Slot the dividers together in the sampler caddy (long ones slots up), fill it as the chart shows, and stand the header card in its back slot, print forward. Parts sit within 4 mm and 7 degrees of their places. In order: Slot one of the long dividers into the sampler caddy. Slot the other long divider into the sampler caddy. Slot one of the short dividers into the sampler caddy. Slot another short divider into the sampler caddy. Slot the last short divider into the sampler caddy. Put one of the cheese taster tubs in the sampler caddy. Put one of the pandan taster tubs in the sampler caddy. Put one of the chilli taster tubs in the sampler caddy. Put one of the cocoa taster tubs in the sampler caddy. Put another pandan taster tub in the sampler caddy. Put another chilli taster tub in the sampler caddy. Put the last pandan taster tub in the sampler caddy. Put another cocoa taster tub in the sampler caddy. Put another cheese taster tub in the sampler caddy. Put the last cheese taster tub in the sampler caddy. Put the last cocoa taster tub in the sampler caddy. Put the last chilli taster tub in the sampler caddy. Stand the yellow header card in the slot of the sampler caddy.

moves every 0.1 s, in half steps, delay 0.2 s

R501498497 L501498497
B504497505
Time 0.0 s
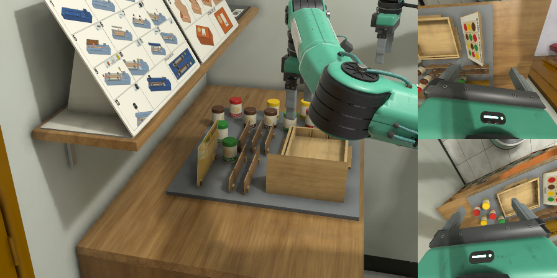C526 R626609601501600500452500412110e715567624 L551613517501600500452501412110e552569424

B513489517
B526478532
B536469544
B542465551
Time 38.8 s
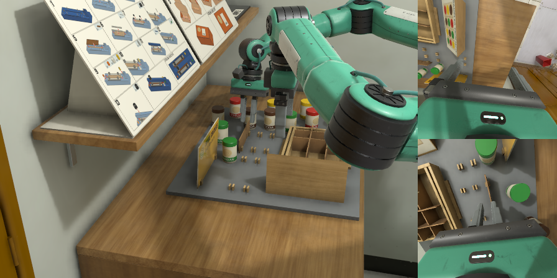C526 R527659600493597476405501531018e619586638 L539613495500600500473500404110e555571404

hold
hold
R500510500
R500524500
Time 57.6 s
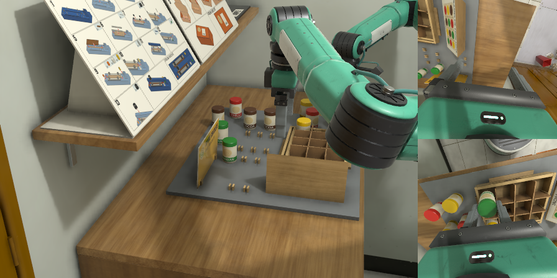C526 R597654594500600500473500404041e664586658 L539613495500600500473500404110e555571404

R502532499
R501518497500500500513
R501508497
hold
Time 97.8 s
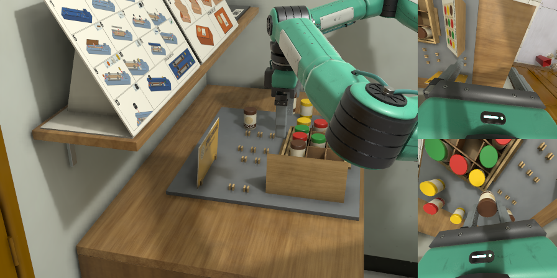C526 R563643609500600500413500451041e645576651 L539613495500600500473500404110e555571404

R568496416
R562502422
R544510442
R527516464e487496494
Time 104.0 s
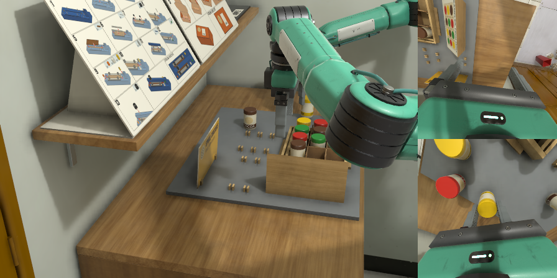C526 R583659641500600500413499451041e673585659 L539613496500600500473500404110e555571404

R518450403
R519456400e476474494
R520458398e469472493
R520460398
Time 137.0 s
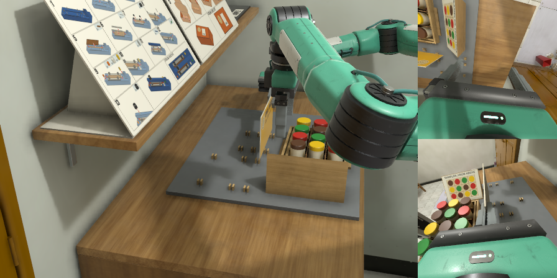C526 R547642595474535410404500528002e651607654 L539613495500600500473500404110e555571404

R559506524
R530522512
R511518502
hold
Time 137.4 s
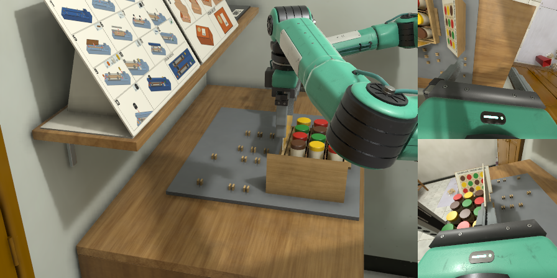C526 R562642602474534410404500527002e668604658 L539613495500600500473500404110e555571404

hold
hold
hold
hold
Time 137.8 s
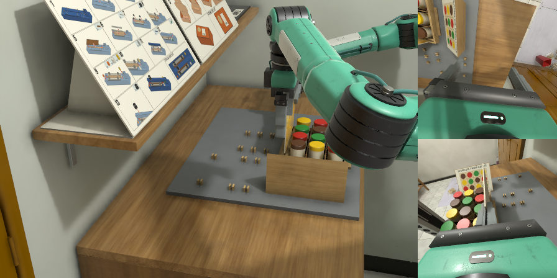C526 R563643602475534410404500527002e668604658 L539613495500600500473500404110e555571404

R499498496
hold
hold
hold
R496494491506500500500
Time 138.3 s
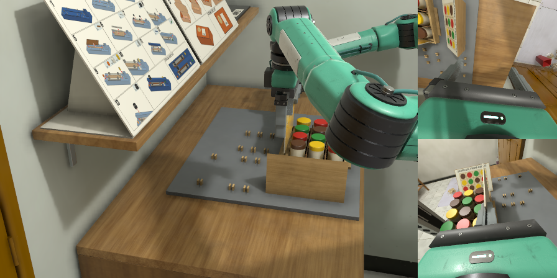C526 R562643602475534410404500527002e668604658 L539613495500600500473500404110e555571404

R493492483512502498500
R494496485510502498500
R500504494
R503506497
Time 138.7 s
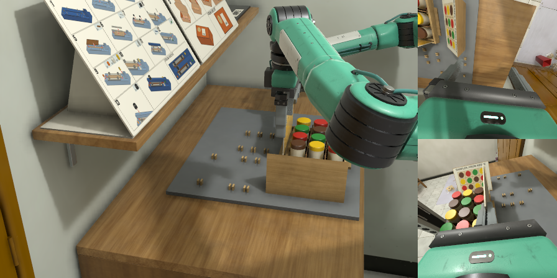C526 R561643600474539412404500528002e667603658 L539613495500600500473500404110e555571404

R507504497
R511500496
R513500495
R511500496
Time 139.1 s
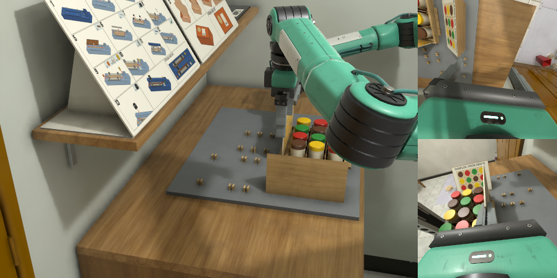C526 R562644600474539412404499528002e667604658 L539613496500600500473500404110e555571404

R507500497
R501502497
R496506500
R493512498501498497500
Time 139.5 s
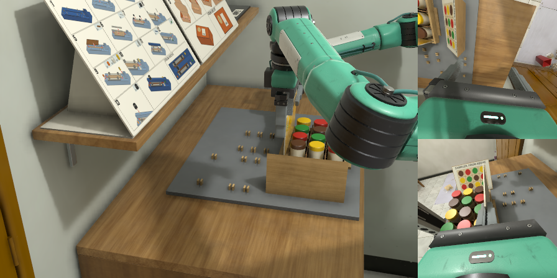C526 R563644600473539412404499529002e669603658 L539613495500600500473500404110e555571404

R496514500
R499508498
hold
hold
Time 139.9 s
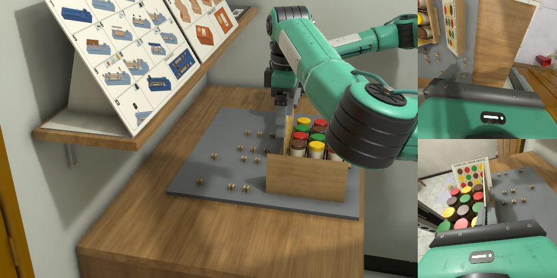C526 R562647600475540412404500527002e667604658 L539613495500600500473500404110e555571404

R500508500496500501500
R501520504494500502500
R502526506493500503500
R504524505493500503500
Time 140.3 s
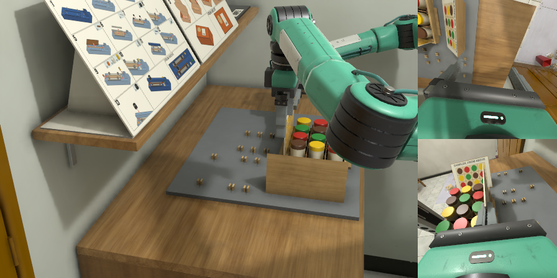C526 R562648600475538411404500527002e667605658 L539613495500600500473500404110e555571404

R503516501
R502510499498500501516
hold
hold
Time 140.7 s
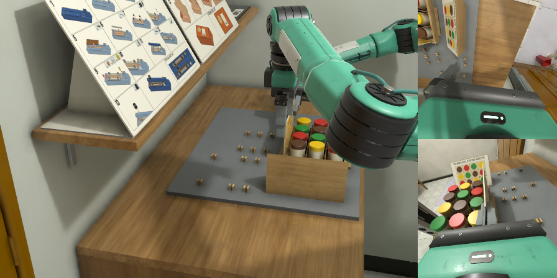C526 R562653601474534410404500527003e666608658 L539613496500600500473500404110e555571404

hold
R503494501
R507480512
R515460527
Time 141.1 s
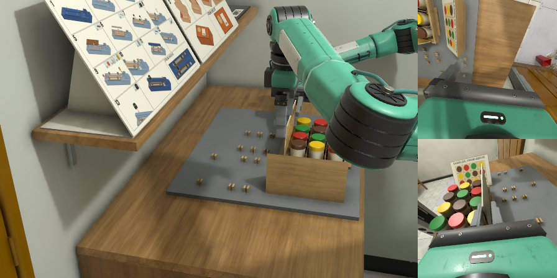C526 R562653601474534410404500527018e666608658 L539613495500600500473500404110e555571404

R524434540
R534414545
R541406540e543462507
R542408531
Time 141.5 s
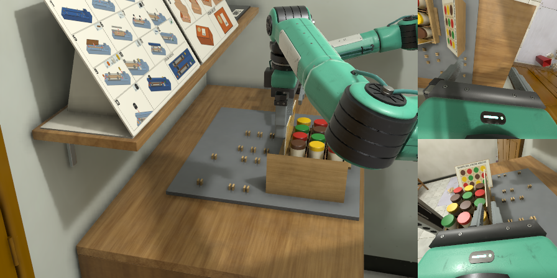C526 R567641609474534410404500528018e673604659 L539613495500600500473500404110e555571404

R535426519
R524448508
R511474502
R504488500
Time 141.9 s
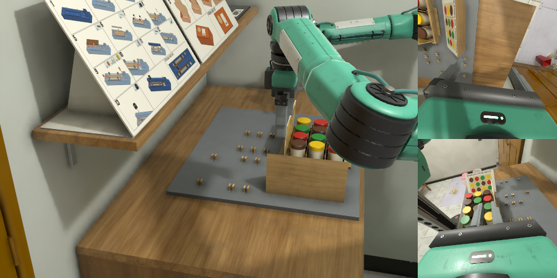C526 R573627614474535410404500528018e680599659 L539613495500600500473500404110e555571404

hold
hold
hold
hold
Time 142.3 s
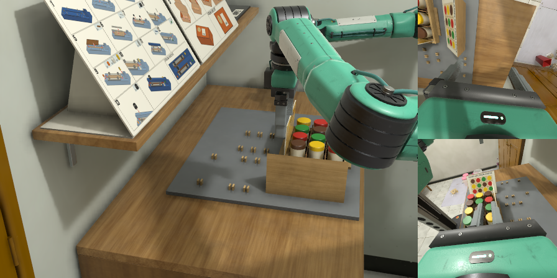C526 R574625615474534410404500528018e681598659 L539613495500600500473500404110e555571404

hold
hold
hold
hold
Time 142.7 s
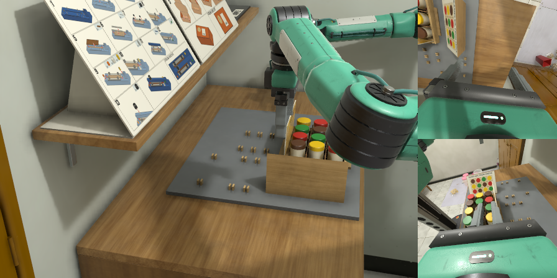C526 R574625615474534410404500527018e681598659 L539613495500600500473500404110e555571404

hold
hold
hold
hold
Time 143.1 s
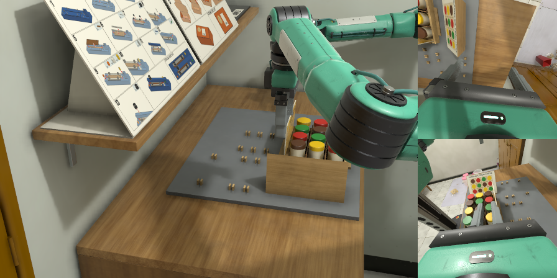C526 R574625615474534410404500527018e681598659 L539613495500600500473500404110e555571404

done
